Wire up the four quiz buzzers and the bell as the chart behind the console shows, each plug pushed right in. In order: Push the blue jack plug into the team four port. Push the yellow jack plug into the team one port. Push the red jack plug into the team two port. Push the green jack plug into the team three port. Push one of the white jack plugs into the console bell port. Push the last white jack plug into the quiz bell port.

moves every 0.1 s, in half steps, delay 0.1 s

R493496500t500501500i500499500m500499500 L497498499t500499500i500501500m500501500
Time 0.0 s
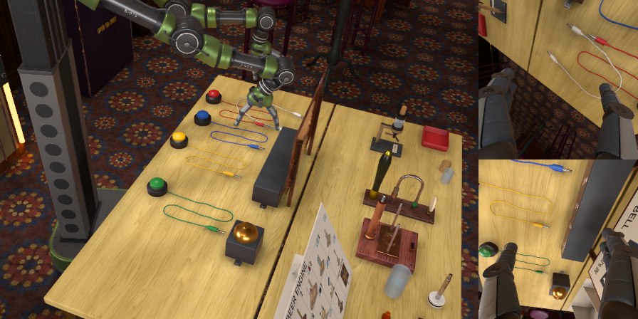C541 R539758597500600500600500499126t500425646i512574647m488574647e475672590 L556758691548588500412548501126t500575645i512426647m488426647e458695692

R493496497502498499500t500509500i500491500m500491500 L492498502500502500500t500491500i500509500m500509500
R497498495502496496500t500512500i500488500m500488500 L483496506501504502500t500488500i500512500m500512500
R500504488505490492500t500511500i500489500m500489500 L464496517502508503500t500489500i500511500m500511500
R503510482507484489500t500510499i500490499m500490499 L440496528504512507500t500489500i500511500m500511500
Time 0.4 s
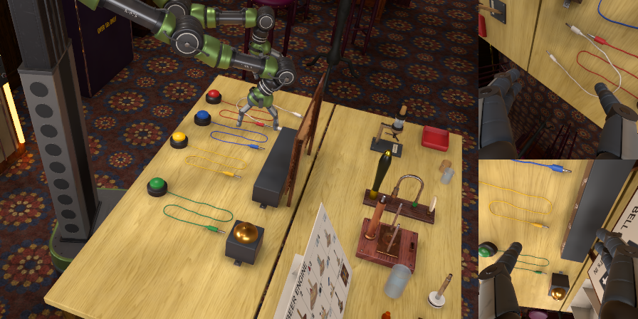C541 R539758597501600501600499501111t500435646i512564647m488564647e475672589 L555757692547588499412547502113t500565646i512436647m488436647e457695692

R507514472509476485500t500511500i500489500m500489500 L415496541507520503500t500489500i500511500m500511500
R510518463511470479500t500511500i500489500m500489500 L391496552510526496500t500489500i500511500m500511500
R511520456511464479500t500512500i500488500m500488500 L375496560513532490500t500489500i500511500m500511500
R508518453510460478500t500511500i500489500m500489500 L365494564514534489500t500489500i500511500m500511500
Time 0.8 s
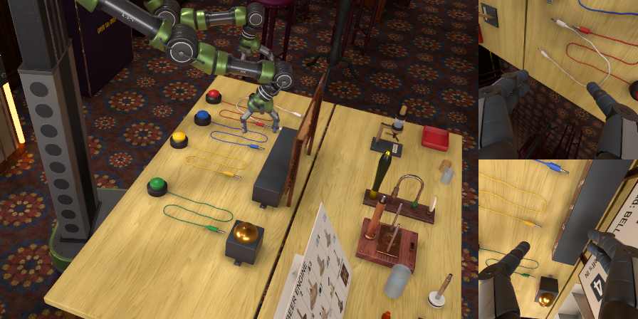C541 R542762592510599507598489516083t500449646i512549647m488549647e470680586 L540757700547588497413547516084t500551646i512450647m488450647e441707695

R505516450510458478500t500511500i500489500m500489500 L364494565518536491500t500489500i500511500m500511500
R499514449508456479500t500511500i500488500m500488500 L364494565520538495500t500489500i500511500m500511500
R493512446506456480500t500512500i500488500m500488500 L364494565522538501500t500489500i500512500m500512500
R488510446503454482500t500512500i500488500m500488500 L364494565523536507500t500488500i500512500m500512500
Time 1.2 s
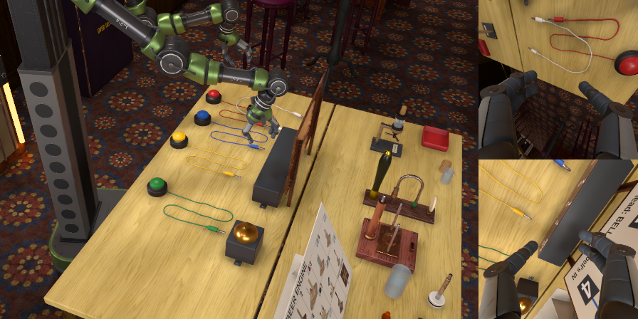C541 R543764585518597515591478535060t500461646i512538647m488538647e465687583 L521756709550586495420549535061t500540646i512461647m488461647e425714696

R482508443500454484500t500506499i500496499m500496499 L366494565524536513500t500495499i500504499m500504499
R476504442498452485500t500518495i500486497m500486497 L366494565525534518500t500482495i500513497m500513497
R468502440496452486500t500507498i500495499m500495499 L366494565524534523500t500495499i500504499m500504499
R462500439494452487500t500515496i500488498m500488498 L366494565521530527500t500485496i500512498m500512498
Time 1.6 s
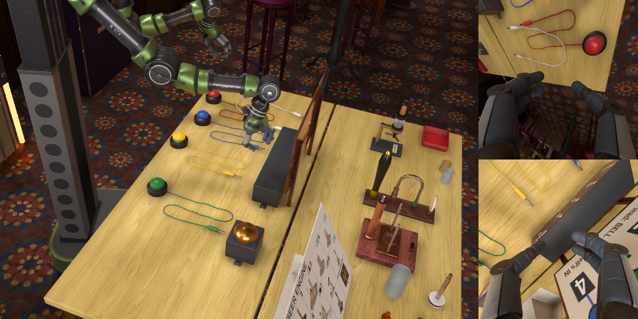C541 R540765576522595521577470556033t500476644i512526645m488526645e457695579 L500756719544590497426538556035t500525644i512473645m488473645e407719695

R455498438492452491500t500493502i500504501m500504501 L366494565517528532500t500506502i500498501m500498501
R450496437489452493500 L368494564514526534500
R444494436488452496500t500490503 L368494564510524536500
R439492434485454498500i500503501m500503501 L369494566506520536500i500497501m500497501
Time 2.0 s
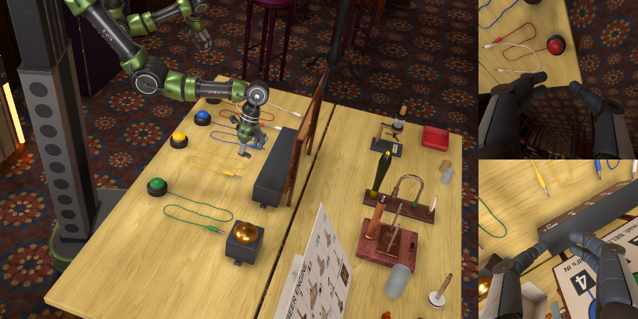C541 R533765565520595522555470578037t500472645i512527646m488527646e445704576 L476755731527596500432519571038t500528645i512474646m488474646e394720692

R433488433484454500500 L369494566501518537500
R428484432482454502500 L369494566499516536500
R423482432482454504500 L378496561500516531500
R418478431478456506500 L391496555503518524500
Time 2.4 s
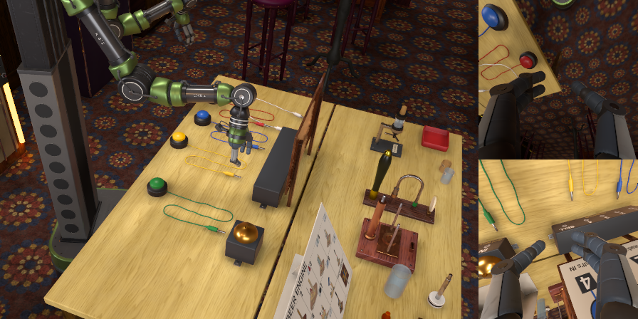C541 R523763556516597519537476590040t500471645i512528647m488528647e437708575 L458754740510599499436507577040t500529645i512472647m488472647e390719690

R413476431477458509500 L412496544503516517500
R411472430476460510500 L435498532504514510500
R412472437477462512500 L460498520
R421472443478468514500
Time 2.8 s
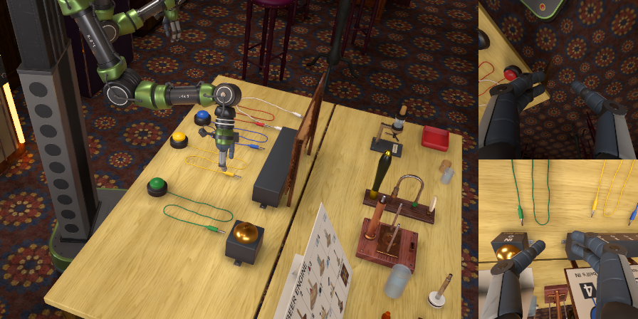C541 R510760545508599510515489598040t500471645i512528647m488528647e426713575 L444753747501600499443501582040t500529645i512472647m488472647e385719686

R436476457481476511500 L490500504501502502500
R453482470486484508500
R470488481491490505500
hold
